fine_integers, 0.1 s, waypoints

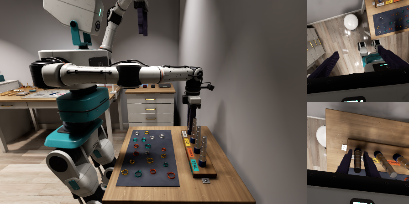R 602 -58 60, 0 0 -100, 10 -100 0, 36. L 340 180 514, 0 0 -100, 0 -100 0, 128. Base. Camera 511 -769 420, -12 94 -31, 99 12 -2
60229,-5848,5961,-31352,-1554,-29,3640,33972,18012,51436,31401,27,8,12800,0,0,0

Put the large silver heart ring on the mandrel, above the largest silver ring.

57440,-6094,6196,-31339,-1697,-34,3640,33984,17928,51424,31401,27,7,12800,-12,6,0
